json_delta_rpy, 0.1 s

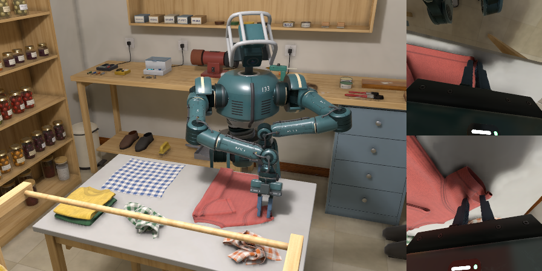R 579 -20 817, 40 -14 -90, 36 93 1, 24. L 305 26 814, 1 0 -100, 37 93 0, 8. Base. Camera 1729 -278 1661, -91 3 -41, 5 100 -2

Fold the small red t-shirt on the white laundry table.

{"right": {"position": {"x": -0.9, "y": -1.6, "z": 0.0}, "grip": 0.12}, "left": {"position": {"x": -0.4, "y": -1.6, "z": 0.9}, "rotation": {"roll": 0.1, "pitch": 0.5, "yaw": 0.0}, "grip": 0.02}}
